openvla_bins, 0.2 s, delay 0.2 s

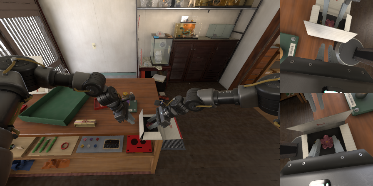R 60 181 621, -67 58 46, 1 -62 79, 39. L -43 155 597, 50 68 54, 2 62 -79, 13. Base. Camera 554, 0 -79 -62

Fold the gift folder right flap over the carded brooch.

129 131 130 128 128 128 83 128 128 128 128 128 128 30 128 128 128
